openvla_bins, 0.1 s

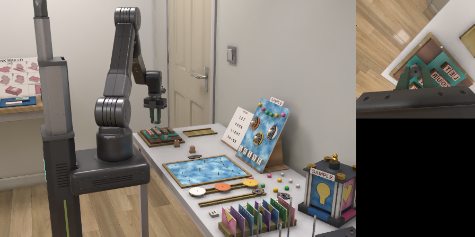R -115 13 2031, 1 96 28, 94 9 -34, 25. Base. Camera 653, -1 -96 -28

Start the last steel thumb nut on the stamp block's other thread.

128 129 129 128 127 128 1 128 128 128
